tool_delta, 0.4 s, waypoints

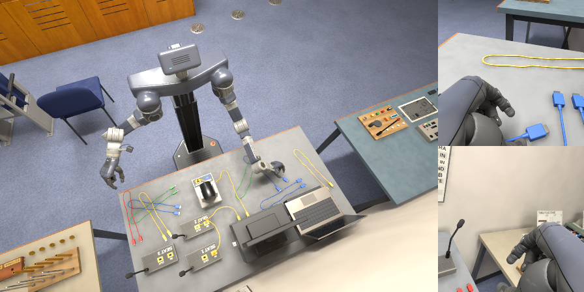R -487 1047 292, 15 88 -45, -44 -34 -83, 16, tips 15 25 124, 15 69 126, 6 44 74, -10 40 66, -21 39 60. L 419 1421 463, 49 79 -37, -60 0 -80, 19, tips 15 -23 124, 15 -71 126, 6 -43 74, -10 -40 66, -21 -39 59. Base. Camera 1477, 0 90 43, 100 0 0

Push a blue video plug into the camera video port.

R500500501500500500499t500499500i500500500m500500500r500500500l500500500 L501500519500500500501t499500500i500500500m500500500r500500500l500500500 B500500500
